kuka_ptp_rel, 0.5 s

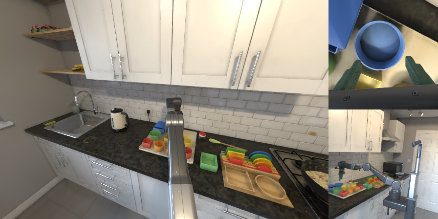R joints -17 72 11 1 92 -10, 824 165 147, 8 3 -100, 45 -89 1, 77. Torso joints 524. Base. Camera -77 27 691, 88 25 -40, 27 -96 0

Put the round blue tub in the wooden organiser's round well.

PTP_REL {A1 -0.48, A2 1.43, A3 -2.46, A4 0.27, A5 0.92, A6 1.09}
GRIP(76.8)
